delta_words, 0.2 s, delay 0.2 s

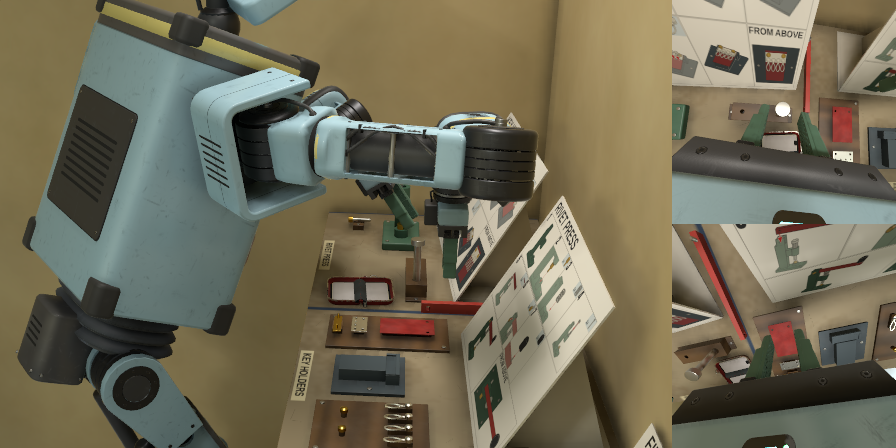R 196 640 1497, 1 100 0, -7 0 -100, 30. L 143 626 1694, 56 82 -12, -21 0 -98, 41. Base. Camera 781, 0 35 94, 100 -1 0

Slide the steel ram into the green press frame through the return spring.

L right 10 down 20 near 2 close 4
